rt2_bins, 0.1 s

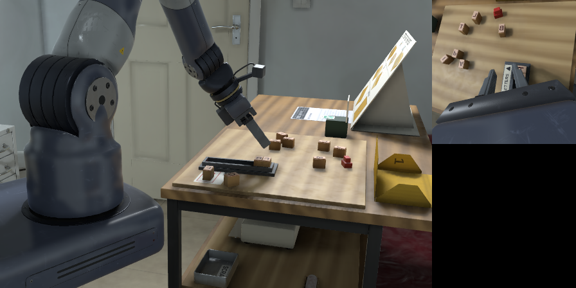R 550 33 77, 49 -35 -80, -60 -80 -2, 37. Base. Camera -337 -685 405, 69 67 -29, 70 -71 2

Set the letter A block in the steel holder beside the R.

0 135 130 128 132 128 152 170 128 128 128
